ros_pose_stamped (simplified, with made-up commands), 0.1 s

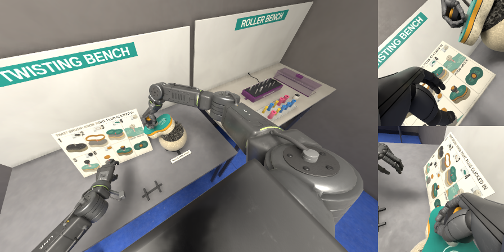R 561 -84 262, -46 5 -89, 65 70 -30, 1, tips 14 39 101, 17 51 102, 4 54 102, -9 60 100, -23 65 92. L 468 151 191, 43 -7 -90, -84 32 -43, 41, tips 12 -12 104, 20 -66 106, 5 -67 105, -8 -34 55, -18 -33 50. Base. Head -31 52. Camera 117 -37 789, 53 -32 -79, -52 -85 0
right_pose: {position: {x: 0.5609, y: -0.0843, z: 0.2622}, orientation: {x: -0.380, y: -0.894, z: 0.070, w: 0.226}}
right_gripper: {position: 0.0014}
right_thumb: {thumb_x: 0.0139, thumb_y: 0.0387, thumb_z: 0.1007}
right_index: {index_x: 0.0173, index_y: 0.0510, index_z: 0.1024}
right_middle: {middle_x: 0.0044, middle_y: 0.0543, middle_z: 0.1024}
right_ring: {ring_x: -0.0094, ring_y: 0.0598, ring_z: 0.0998}
right_little: {little_x: -0.0228, little_y: 0.0651, little_z: 0.0917}
left_pose: {position: {x: 0.4685, y: 0.1507, z: 0.1914}, orientation: {x: -0.561, y: 0.797, z: -0.155, w: 0.161}}
left_gripper: {position: 0.0414}
left_thumb: {thumb_x: 0.0124, thumb_y: -0.0123, thumb_z: 0.1043}
left_index: {index_x: 0.0197, index_y: -0.0659, index_z: 0.1056}
left_middle: {middle_x: 0.0054, middle_y: -0.0667, middle_z: 0.1053}
left_ring: {ring_x: -0.0080, ring_y: -0.0336, ring_z: 0.0553}
left_little: {little_x: -0.0177, little_y: -0.0326, little_z: 0.0501}
base: {forward: 0.0000, left: 0.0000, turn_left: 0.000}
head: {pan: -0.546, tilt: 0.907}

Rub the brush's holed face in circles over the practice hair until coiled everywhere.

right_pose: {position: {x: 0.5826, y: -0.1009, z: 0.2595}, orientation: {x: -0.372, y: -0.899, z: 0.070, w: 0.219}}
right_gripper: {position: 0.0001}
right_thumb: {thumb_x: 0.0133, thumb_y: 0.0596, thumb_z: 0.0896}
right_index: {index_x: 0.0173, index_y: 0.0530, index_z: 0.1034}
right_middle: {middle_x: 0.0043, middle_y: 0.0491, middle_z: 0.1013}
right_ring: {ring_x: -0.0085, ring_y: 0.0558, ring_z: 0.0993}
right_little: {little_x: -0.0227, little_y: 0.0650, little_z: 0.0917}
left_pose: {position: {x: 0.4692, y: 0.1507, z: 0.1910}, orientation: {x: -0.561, y: 0.797, z: -0.155, w: 0.161}}
left_gripper: {position: 0.0415}
left_index: {index_x: 0.0197, index_y: -0.0661, index_z: 0.1056}
left_middle: {middle_x: 0.0049, middle_y: -0.0668, middle_z: 0.1052}
left_ring: {ring_x: -0.0080, ring_y: -0.0337, ring_z: 0.0554}
left_little: {little_x: -0.0172, little_y: -0.0327, little_z: 0.0495}
base: {forward: 0.0001, left: 0.0000, turn_left: 0.000}
head: {pan: -0.545, tilt: 0.907}
